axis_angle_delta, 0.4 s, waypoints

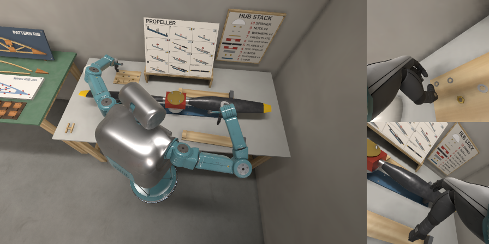R 451 -289 293, 0 0 -100, 97 26 0, 96, tips 15 -22 118, 21 115 118, 4 117 120. L 507 710 44, 0 0 -100, -71 -70 0, 14, tips 18 -26 106, 17 -67 107, 6 -43 75. Base. Camera -155 -367 1199, 42 23 -88, 55 -83 4

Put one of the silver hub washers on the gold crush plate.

right position: 0.0 0.0 0.0; thumb: 0.0 0.0 0.0
left position: 0.4 0.1 -4.4; rotation: 0.57 0.82 0.09 0.6; gripper: 1.4; thumb: 0.0 0.0 -0.1; index: 0.0 0.0 0.0; middle: 0.0 0.0 0.0
base: 0.0 0.0 0.0
